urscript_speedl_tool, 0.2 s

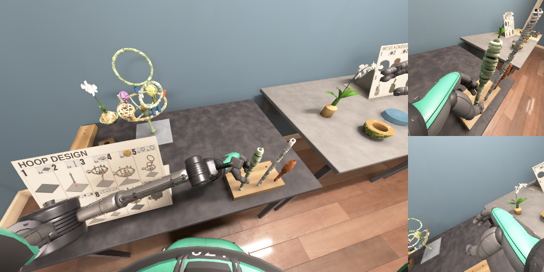R 397 153 281, -78 54 33, 38 0 92, 53, tips 15 13 124, 24 81 125, 7 81 125, -10 40 66, -21 39 59. L 148 470 233, 66 72 -21, -28 -3 -96, 26, tips 15 -26 124, 24 -67 125, 6 -67 125, -10 -40 66, -21 -39 59. Base. Head 3 45. Camera 638, 0 75 66, 100 0 0

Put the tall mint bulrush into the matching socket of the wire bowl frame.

speedl(in_tool([0.000, 0.000, 0.000, 0.00, 0.00, 0.00]), a=5) # right
rq_move(113) # right
set_thumb([0.000, 0.000, 0.000]) # right
set_index([0.000, 0.000, 0.000]) # right
set_middle([0.000, 0.000, 0.000]) # right
set_ring([0.000, 0.000, 0.000]) # right
set_little([0.000, 0.000, 0.000]) # right
speedl(in_tool([0.000, 0.000, 0.000, 0.00, 0.00, 0.00]), a=5) # left
rq_move(187) # left
set_thumb([0.000, 0.008, 0.005]) # left
set_index([0.000, 0.000, 0.000]) # left
set_middle([0.000, 0.008, 0.002]) # left
set_ring([0.000, 0.000, 0.000]) # left
set_little([0.000, 0.000, 0.000]) # left
set_base([0.000, 0.000, 0.00])
set_head([0.00, 0.00])
